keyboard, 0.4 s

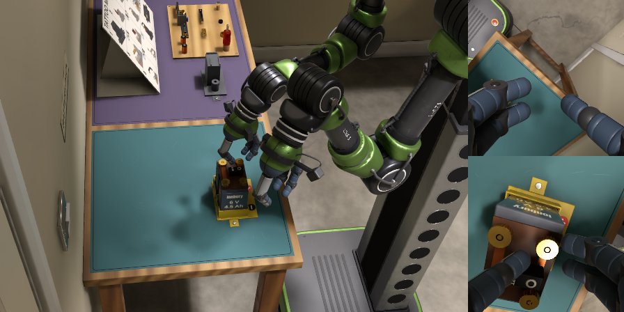R 89 1221 1088, 4 100 2, 87 -4 50, 25, tips 0 -22 146, 12 21 147, -12 21 147. L 136 952 756, 0 100 0, -68 0 -74, 25, tips 0 21 145, 12 -21 147, -12 -20 147. Base. Camera 1365, 5 75 66, 100 -6 0

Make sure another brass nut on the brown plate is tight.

R> f12
